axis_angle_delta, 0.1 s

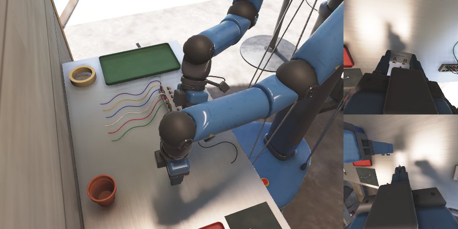R 549 140 104, 31 38 -87, 1 -92 -39, 4. L 625 218 60, -2 -15 -99, -15 -98 15, 54. Camera 778 559 729, -26 -59 -76, -91 41 0

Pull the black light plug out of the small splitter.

right position: -0.4 -0.9 0.0; rotation: -0.94 0.04 0.35 2.9; gripper: 0.0
left position: -0.4 0.2 -1.9; rotation: 0.99 -0.12 0.00 6.8; gripper: 4.4
